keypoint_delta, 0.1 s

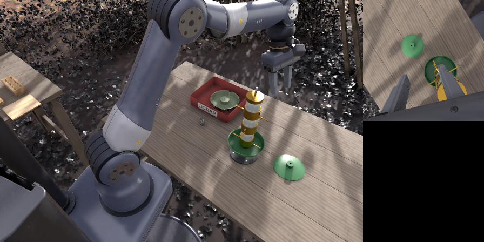R 283 499 620, 14 96 -24, -85 -1 -53, 48. Base. Camera 881, -4 71 70, 100 6 0

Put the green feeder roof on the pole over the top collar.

R534550478494504515499504509 B500500500
